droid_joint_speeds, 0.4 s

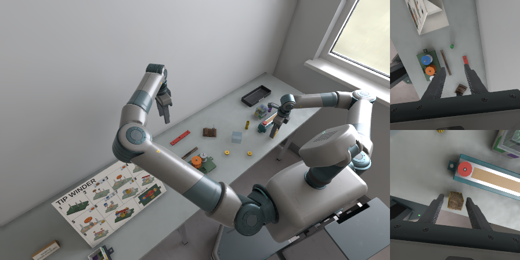R joints 89 61 -100 122 -96 81 -143, 494 -322 44, -1 0 -100, 41 -91 0, 60. L joints 130 41 -122 84 -61 90 134, 640 335 327, -1 0 -100, 99 16 -1, 50. Torso joints 655. Base. Camera -64 467 1077, 58 -25 -77, -40 -92 -1

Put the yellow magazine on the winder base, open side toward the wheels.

[0.06, -0.01, -0.05, 0.00, 0.04, 0.00, 0.00, 0.78, 0.01, -0.01, 0.00, -0.02, 0.01, 0.02, -0.01, 0.61, -0.011, 0.000, 0.000, 0.000]
